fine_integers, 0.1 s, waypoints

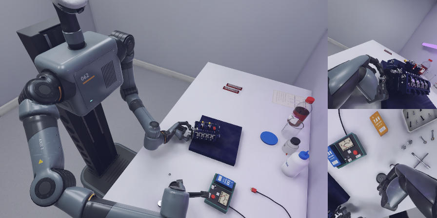R 562 -119 103, -39 82 -42, 17 -38 -91, 0, tips 24 43 81, 23 47 124, 6 44 75, -13 40 67. L 489 173 42, 84 39 -37, 40 -91 -4, 12, tips 16 -26 108, 26 -65 110, 6 -45 63, -14 -43 56. Camera 672 -424 832, -35 61 -71, 87 50 0
56186,-11905,10284,-19671,-4297,2936,0,2378,4326,8074,2346,4686,12365,560,4405,7522,-1305,3983,6733,48890,17310,4164,-23640,-4671,-15813,1183,1647,-2631,10800,2554,-6457,10962,560,-4473,6346,-1361,-4334,5594

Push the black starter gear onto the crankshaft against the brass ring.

56154,-11907,10303,-19699,-4260,2904,0,2451,4507,8122,2342,4744,12353,560,4375,7543,-1304,3983,6723,49161,17298,5791,-24353,-4668,-14979,0,2005,-3935,10177,2458,-4995,10254,560,-4482,6348,-1341,-4285,5626
